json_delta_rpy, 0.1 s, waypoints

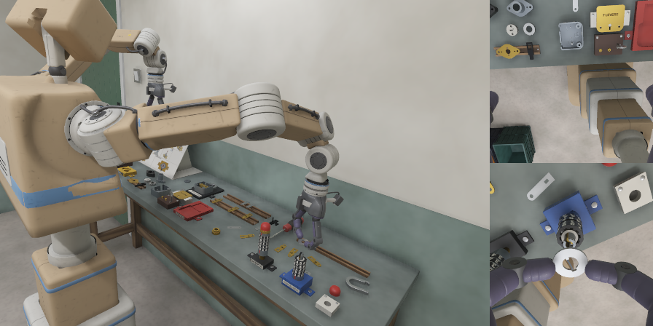R 404 -525 136, -5 3 -100, -48 -88 0, 23, tips 0 -21 130, 0 19 130. L 399 204 327, 0 0 -100, 0 -100 0, 126, tips 0 75 146, 0 -74 147. Base. Camera -202 -860 569, 69 65 -32, 70 -71 7

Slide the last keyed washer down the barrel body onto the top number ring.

{"right": {"position": {"x": 0.9, "y": 0.9, "z": -30.8}, "rotation": {"roll": 0.2, "pitch": 1.8, "yaw": 0.5}, "grip": 0.07, "thumb": {"thumb_x": 0.0, "thumb_y": 3.8, "thumb_z": -1.8}, "index": {"index_x": 0.0, "index_y": -4.6, "index_z": -1.9}}, "left": {"position": {"x": 0.4, "y": 0.5, "z": -0.5}, "rotation": {"roll": -0.1, "pitch": 0.0, "yaw": 0.0}}, "base": {"forward": -0.4, "left": -0.5, "turn_left": 0.0}}
